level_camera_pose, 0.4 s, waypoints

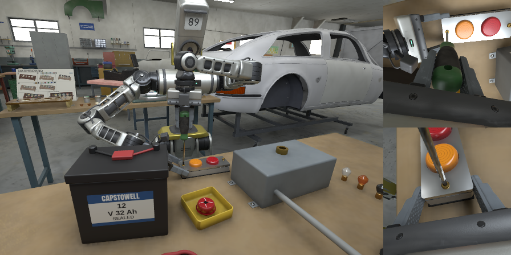R -26 398 661, 80 54 24, 29 0 -96, 71. L -21 224 660, -1 100 1, 100 1 -4, 34. Base. Camera 426, 1 34 94, 100 -2 0
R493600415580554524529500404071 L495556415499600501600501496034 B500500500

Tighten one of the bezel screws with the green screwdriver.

R493600415580554524529500404059 L495557415500600501589501455001
